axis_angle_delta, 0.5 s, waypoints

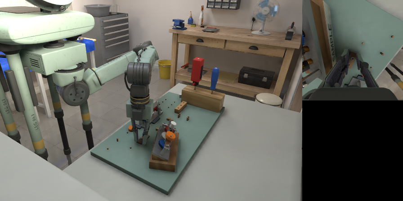R 574 -5 897, 0 0 -100, -92 -39 0, 20. Base. Camera 941 -519 1384, -47 75 -47, 84 54 1

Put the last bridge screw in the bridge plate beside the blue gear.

position: -0.1 0.0 -0.1; rotation: 0.50 -0.05 -0.86 0.1; gripper: 0.0
